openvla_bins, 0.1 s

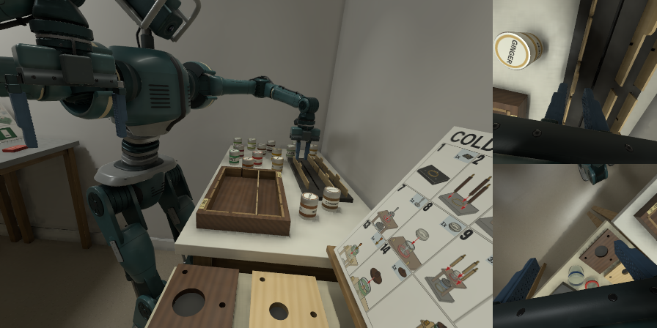R -264 -48 366, -6 95 32, 65 -21 73, 110. L 230 -30 954, -6 95 31, 100 7 -2, 23. Base. Camera 347, 5 -95 -32

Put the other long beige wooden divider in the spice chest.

128 128 128 128 128 128 255 128 130 129 128 128 128 54 128 128 128
